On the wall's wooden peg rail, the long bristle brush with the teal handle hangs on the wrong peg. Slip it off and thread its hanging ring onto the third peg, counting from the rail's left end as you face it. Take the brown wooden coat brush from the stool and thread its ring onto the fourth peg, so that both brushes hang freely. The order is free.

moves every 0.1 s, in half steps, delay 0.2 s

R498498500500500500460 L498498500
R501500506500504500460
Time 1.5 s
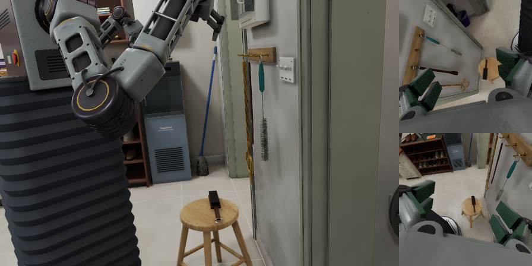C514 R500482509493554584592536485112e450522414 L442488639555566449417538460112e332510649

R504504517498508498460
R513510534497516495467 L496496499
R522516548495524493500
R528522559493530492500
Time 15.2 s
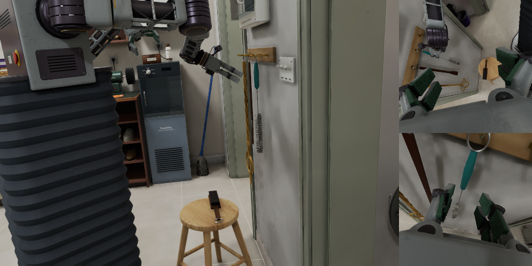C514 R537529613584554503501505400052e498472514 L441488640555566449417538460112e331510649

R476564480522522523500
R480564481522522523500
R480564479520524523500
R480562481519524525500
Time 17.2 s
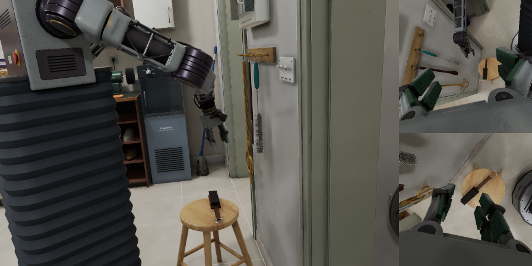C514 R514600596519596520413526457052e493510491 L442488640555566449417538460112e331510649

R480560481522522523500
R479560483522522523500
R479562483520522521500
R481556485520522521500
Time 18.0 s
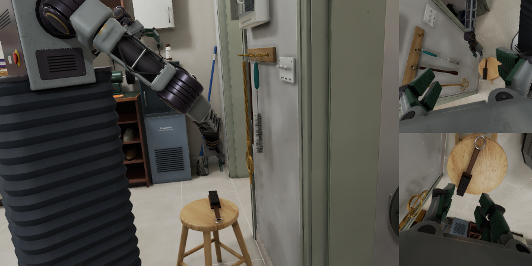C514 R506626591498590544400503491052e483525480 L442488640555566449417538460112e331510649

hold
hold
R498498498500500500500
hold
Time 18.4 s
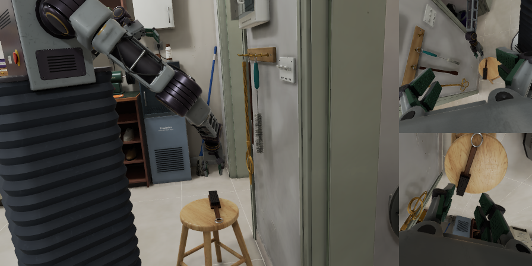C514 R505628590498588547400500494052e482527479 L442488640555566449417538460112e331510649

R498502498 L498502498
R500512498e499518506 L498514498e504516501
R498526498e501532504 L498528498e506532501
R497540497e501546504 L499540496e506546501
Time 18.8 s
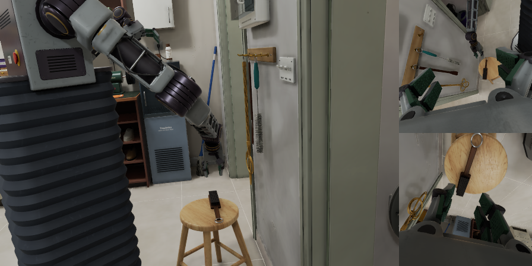C514 R505629590498588547400500494052e482527479 L442489640555566449417538460112e331510649

R500544500e498548508 L500544498e504546499
R500550498e494548511 L498550498e500548498
R498546498e496546509 L498546498e502546498
R500540498e499544506 L499540496e504542501
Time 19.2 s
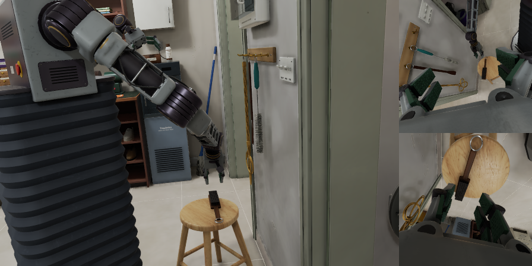C514 R505639590498588547400500494052e482535479 L442499640555566449417538460112e331519649

R500536498e499544504 L499538496e506542501
R498538498e499542504 L498538498e506544501
R498540498e499542506 L498538498e506544499
R500536498e499542504 L498536498e506542501
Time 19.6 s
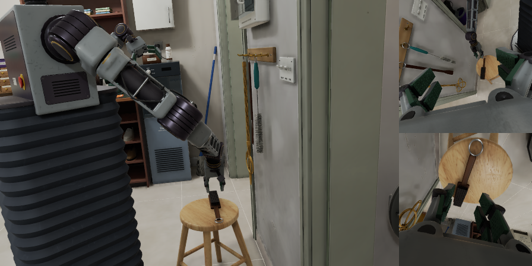C514 R505649590498588547400500494052e482547480 L442510640555566449417538460112e331530648

R500534498e499542504 L499536496e506540501
R498536498e499542504 L499538496e506540501
R498540498e499542506 L498540498e504542501
R498538498e499542506 L498538498e506542501
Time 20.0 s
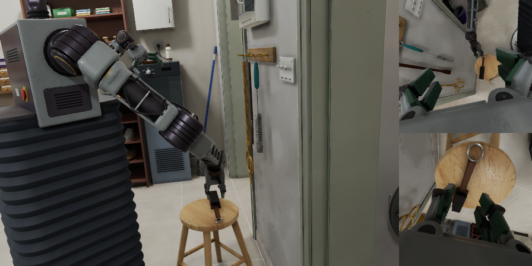C514 R505657590498588547400500494052e482553480 L442518640555566449417538460112e331537648

R500536498e499542504 L498536498e506540501
R500536500e499542506 L498536498e506542501
R498538498e499542506 L498538498e506542501
R498532498e502540502 L500532498e508540502
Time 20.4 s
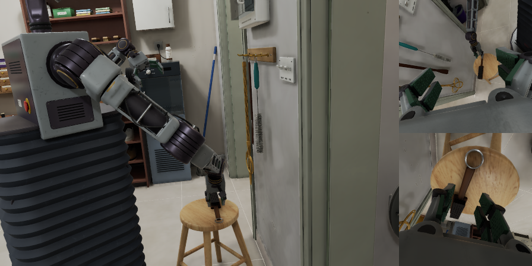C514 R505666590498588547400500494052e482562480 L442526640555566449417538460112e331546648

R500522498e504534499 L501522496e509532504
R500508500 L499508496e508518502
hold
hold
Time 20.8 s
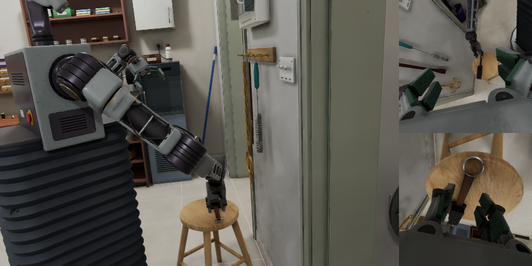C514 R505673590498588547400500494052e482571479 L442533640555566449417538459112e331554649

hold
hold
R500510502
R501518506502502500500
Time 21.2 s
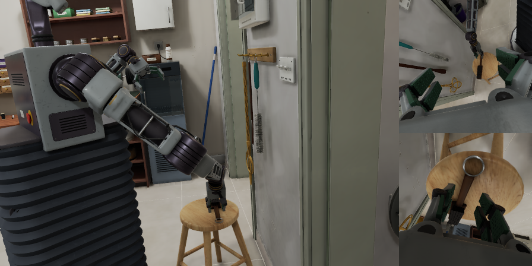C514 R505672590498588547400500494052e482571479 L442533640555566449417538460112e331555649

R502522509
R503522507
R500522508500500500500
R499520506
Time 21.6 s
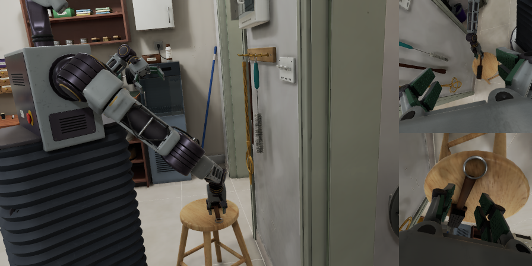C514 R506676592498588547400500495052e481572482 L442533640555566449417538460112e332555649

R499518506
R497516503
R498508502
hold
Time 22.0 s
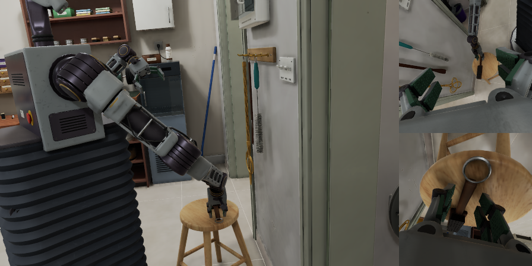C514 R506682594497588547400500495052e477574488 L442533640555566449417538460112e332555649

hold
R500498500500500500460
R500498500500500500460
R498498500502500500460
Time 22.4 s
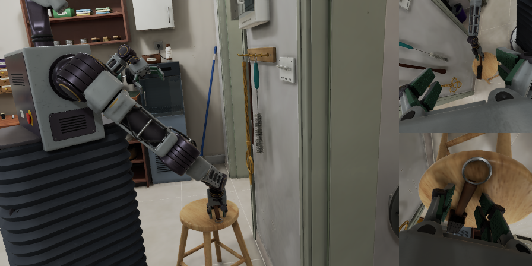C514 R506682594498588547400500495052e477574488 L442533640555566449417538460112e331555649

R496500499502500502460
R497500497
hold
R497500497500500500500
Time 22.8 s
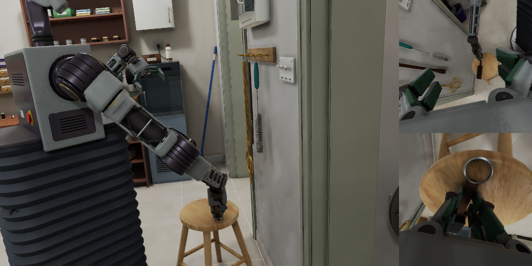C514 R506682594498588547400500496021e477574489 L442533640555566449417538460112e332555649

hold
hold
R498484498
R498462498
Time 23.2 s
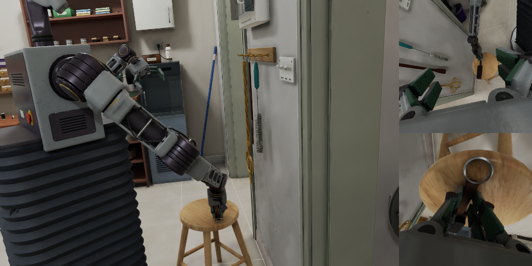C514 R506682594498588547400500496021e477574488 L442533640555566449417538460112e331555649

R502432500
R502410498498498498500
R505396497497494495500
R507390495494490490500 L498498498
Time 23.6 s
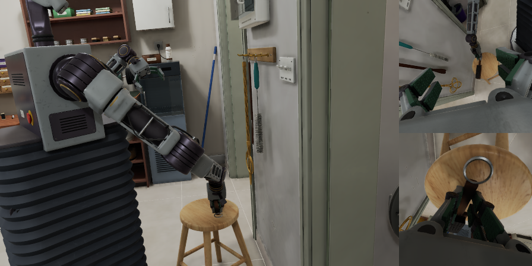C514 R506673594498588547400500496021e480572484 L442533640555566449417538460112e331555649

R511388496489486485500e541454482
R513392497483482482500e540450496
R515402495482480480500e533454507
R516410493480478479500e528456512
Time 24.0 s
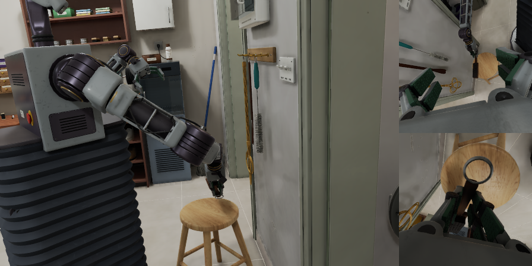C514 R508650593503591540401509487021e489564477 L442533640555566449417538460112e331555649

R516414493480476479500
R516416493480478477500
R516418493480478477500
R516416493480478477500
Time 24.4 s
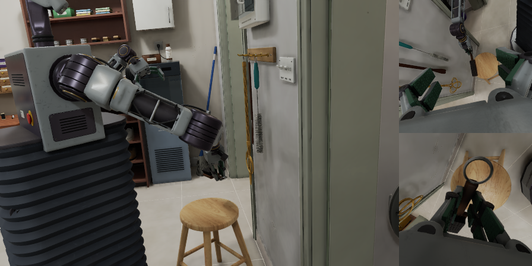C514 R511630592514596526408522467021e497552479 L442533640555566449417538460112e332555649

R518416494480478477500
R518416494480478477500
R515416495478478477500e515454526
R515416495478478477500e515452526
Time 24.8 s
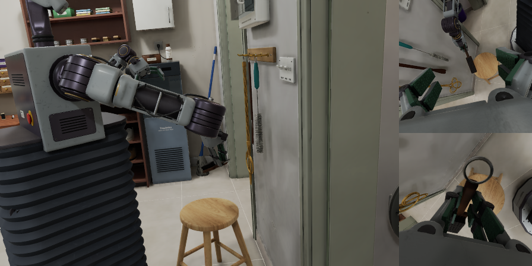C514 R514615591525595516418530452021e499546481 L442533640555566449417538460112e332555649

R516416493480478477500
R516416493480478479500
R516414493480478477500
R515416495480478477500
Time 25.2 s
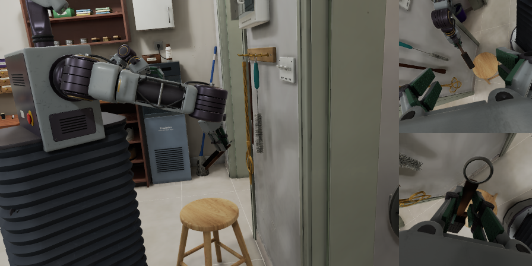C514 R518598589539592507433534434021e503536485 L442533640555566449417538460112e331555649

R516418493480478477500
R516416493480478477500
R516416493480478477500
R516418493480478477500e505450515
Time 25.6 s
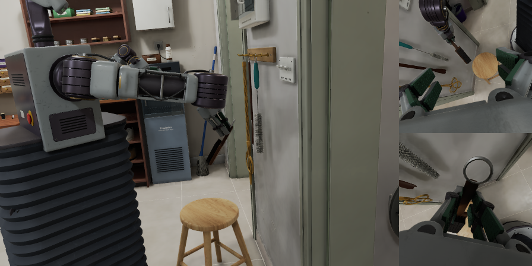C514 R521581588554584501450532419021e504527488 L442533640555566449417538460112e331555649

R516418493480480477500
R516416493480480477500
R515416495480478477500
R516416493480478477500
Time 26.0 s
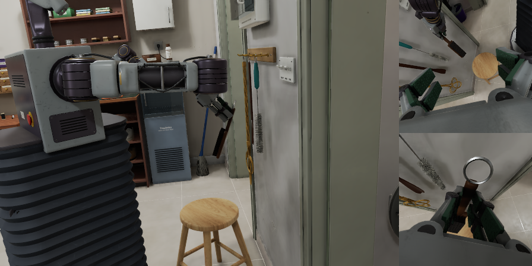C514 R525561587569572498472525407021e506515490 L442533640555566449417538460112e332555649

R516418493480478477500e498432498
R516416493480478477500e497424497
R520414494480480479500
R524416495482480480500
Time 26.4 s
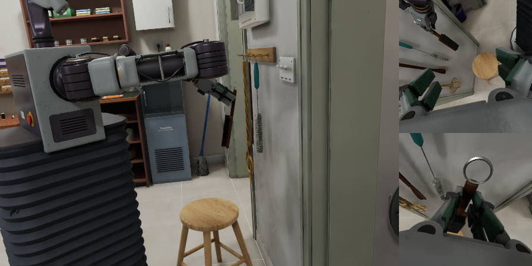C514 R528546587579561500489515402021e506506489 L442533640555566449417538460112e332555649

R534426495485484482500
R546436498490488488500
R553448499493494492500
R553458499497496495500
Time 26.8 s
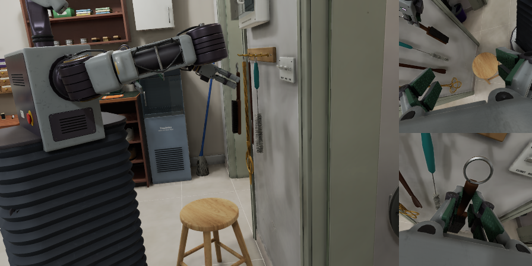C514 R534530586587550504503503400021e505495486 L442533640555566449417538460112e331555649

R545468500
R533476499
R517486498
R505494497
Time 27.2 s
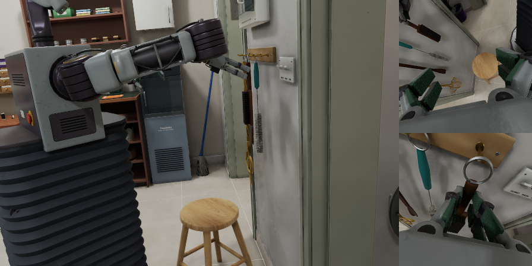C514 R545522587588547505506500400021e505492484 L442533640555566449417538460112e331555649

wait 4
R498498498
hold
hold
hold
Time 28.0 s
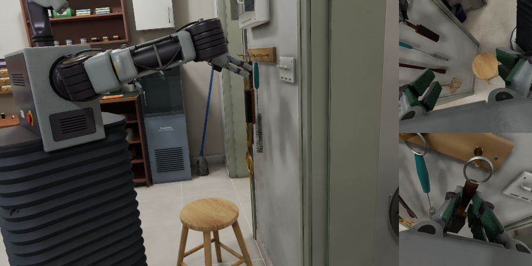C514 R546522587588547505506500400021e505492483 L442533640555566449417538460112e331555649

R509498498
R521498496
R529500496
R533498497
R535498498
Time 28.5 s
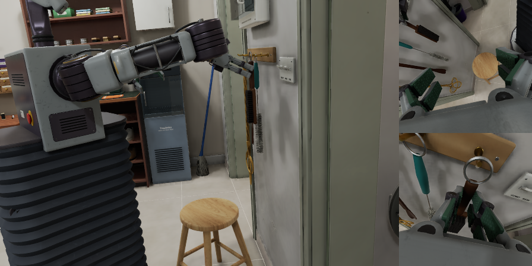C514 R548522587588547505506500400021e505492483 L442533640555566449417538460112e331555649

R537498498
R533502499e499498506
R527506500e499498506
R513512499e501508506
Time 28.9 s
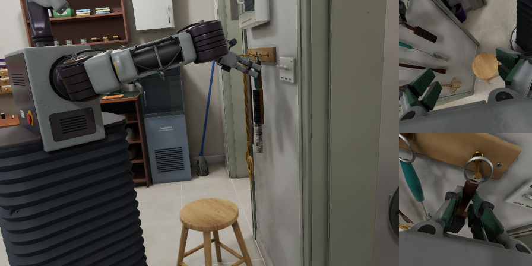C514 R556523587588547505506500400021e505493483 L442533640555566449417538460112e331555649

R502516498
R498510498
hold
hold
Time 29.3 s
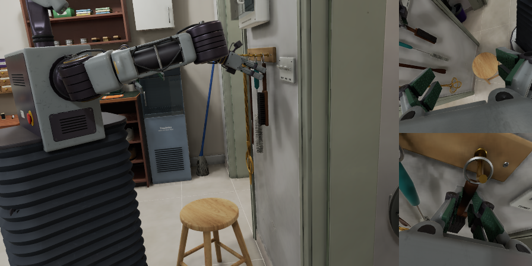C514 R560525587588547505506501400021e505494483 L442533640555566449417538460112e331555649

R498496498500500500500
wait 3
R498496498500500500531
hold
hold
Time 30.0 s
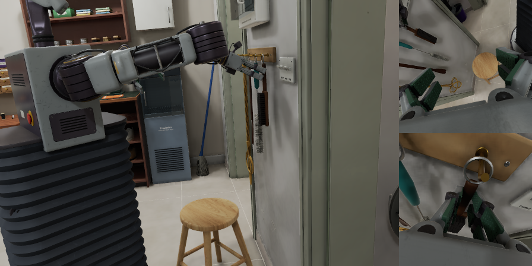C514 R560526587588547505506500400021e505494484 L442533640555566449417538460112e331555649

hold
hold
hold
R495496497
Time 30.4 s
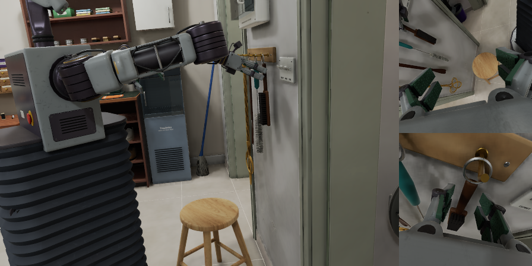C514 R560525587588547505506500400052e505494484 L442533640555566449417538460112e331555649

R480490496
R461480493
R438466493
R424456493
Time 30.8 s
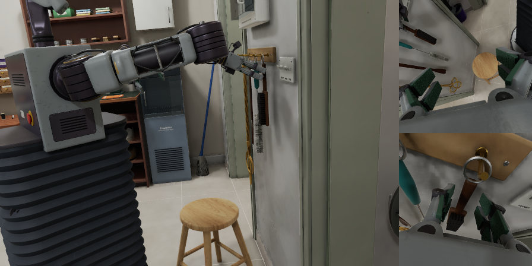C514 R559525587588547505506500400052e505494483 L442533640555566449417538460112e331555649

R420454493
R428460494
R448470495
R468480495
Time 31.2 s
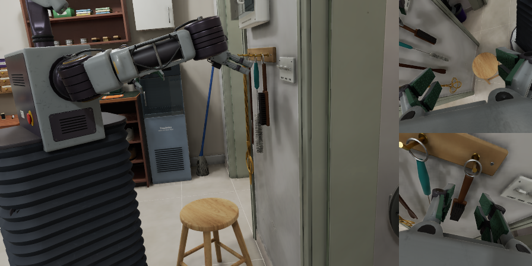C514 R544517586588547506506500400052e505490483 L442533640555566449417538460112e331555649

R486490497
hold
R498498498
hold
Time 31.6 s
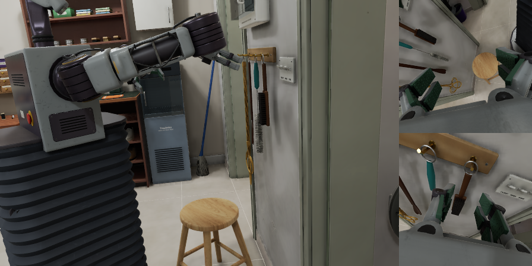C514 R536513586588547505506500400052e504488484 L442533640555566449417538460112e332555649

hold
hold
hold
hold
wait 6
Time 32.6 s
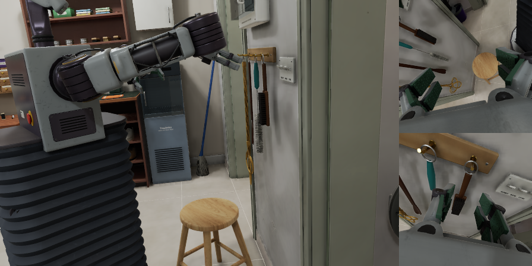C514 R536513586588547505506500400052e504488484 L442533640555566449417538460112e331555649

hold
hold
hold
hold
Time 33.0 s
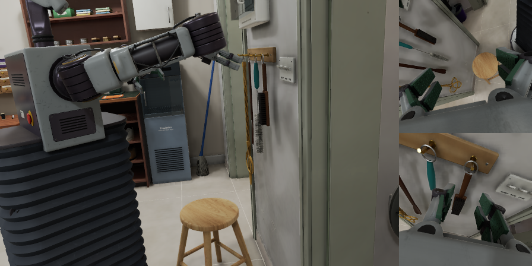C514 R536513586588547505506500400052e504488484 L442533640555566449417538460112e331555649

done
